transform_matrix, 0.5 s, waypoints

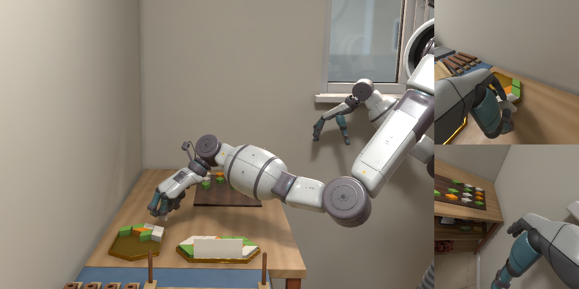R 528 -315 1003, 0 -1 -100, 100 0 0, 119, tips 21 -14 152, 30 130 154, 6 130 155. L 730 567 873, 37 -3 -93, -5 -100 2, 13, tips 24 -34 134, 27 -80 135, 9 -56 79. Base. Camera -196 1636 1384, 55 -81 -20, -83 -56 1
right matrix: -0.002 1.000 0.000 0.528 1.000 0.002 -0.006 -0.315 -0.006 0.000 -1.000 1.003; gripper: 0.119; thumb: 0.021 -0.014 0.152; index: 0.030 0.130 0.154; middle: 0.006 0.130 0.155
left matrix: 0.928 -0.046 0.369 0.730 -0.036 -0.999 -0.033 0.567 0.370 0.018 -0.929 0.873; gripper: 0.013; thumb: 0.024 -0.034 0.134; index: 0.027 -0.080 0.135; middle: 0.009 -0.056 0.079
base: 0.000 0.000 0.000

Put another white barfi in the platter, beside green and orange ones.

left matrix: 0.926 0.061 0.373 0.751 0.060 -0.998 0.014 0.670 0.373 0.010 -0.928 0.863; gripper: 0.000; thumb: 0.025 -0.042 0.131; index: 0.028 -0.072 0.132
